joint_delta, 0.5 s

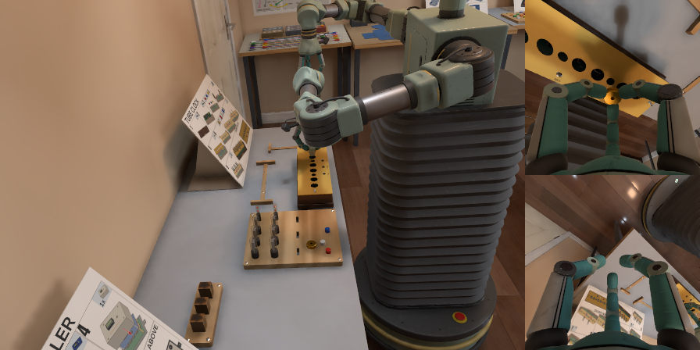R joints 95 75 -86 116 -126 121 80, 394 -405 200, 0 0 -100, -17 99 0, 25, tips 0 -20 146, 18 10 146, -18 10 147. L joints 79 17 -88 109 -137 113 25, 415 15 86, 0 1 -100, 86 -50 -1, 19, tips 0 18 132, 16 -8 132, -15 -8 131. Torso joints 361. Base. Camera 441 1134 732, 11 -83 -54, -99 -6 -11

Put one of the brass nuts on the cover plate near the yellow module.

R501499500501500501502501i500500501m501499500 L490364495379487495518485t500495497i492505495m507504496 B500500500
